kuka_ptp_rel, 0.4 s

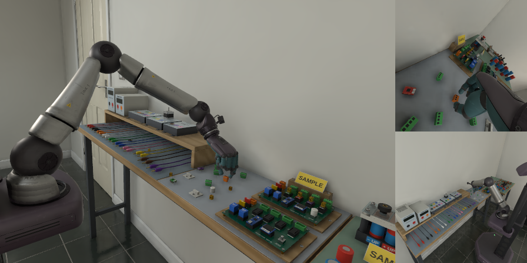R joints -17 40 -40 88 -17 44 79, 580 -209 32, 1 -4 -100, 17 -98 4, 12, tips 15 28 124, 15 65 125, 6 43 74, -10 40 66, -21 39 60. Torso joints 536. Base. Camera -24 -720 375, 65 72 -24, 75 -66 6

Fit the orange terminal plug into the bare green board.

PTP_REL {A1 0.15, A2 0.91, A3 0.14, A4 0.17, A5 0.17, A6 -0.88, A7 0.46}
GRIP(11.6)
